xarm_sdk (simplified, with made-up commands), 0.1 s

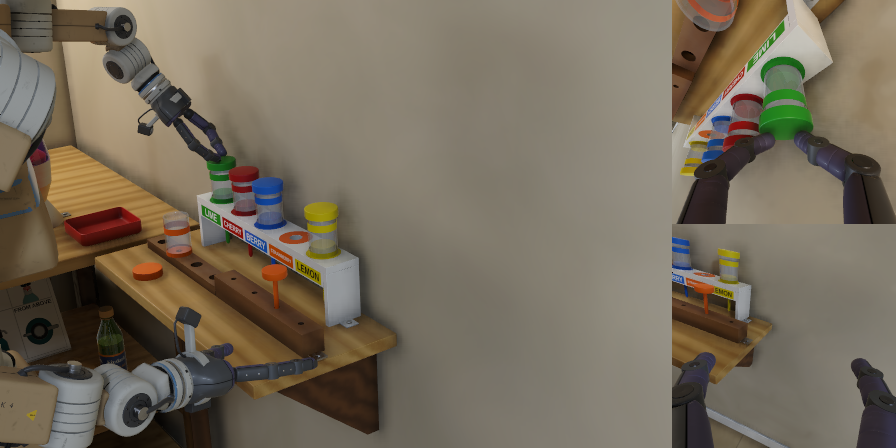R 328 -197 113, 94 26 -21, 29 -94 16, 126, tips 0 -74 146, 0 74 147. L 587 399 198, 48 -46 -75, 71 70 2, 17, tips 0 18 145, 0 -16 145. Base. Camera -221 -1208 741, 52 78 -36, 82 -57 -4
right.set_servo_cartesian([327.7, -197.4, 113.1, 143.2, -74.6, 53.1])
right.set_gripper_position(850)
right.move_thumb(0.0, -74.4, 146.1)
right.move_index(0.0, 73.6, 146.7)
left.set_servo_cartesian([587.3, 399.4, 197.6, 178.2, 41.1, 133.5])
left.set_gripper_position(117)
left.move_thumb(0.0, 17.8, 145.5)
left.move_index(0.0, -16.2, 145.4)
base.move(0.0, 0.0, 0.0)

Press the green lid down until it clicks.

right.set_servo_cartesian([328.2, -197.1, 113.3, 143.2, -74.5, 53.1])
left.set_servo_cartesian([584.4, 399.6, 184.8, 178.5, 40.0, 133.7])
left.set_gripper_position(0)
left.move_thumb(0.0, 4.8, 140.5)
left.move_index(0.0, 1.8, 138.4)
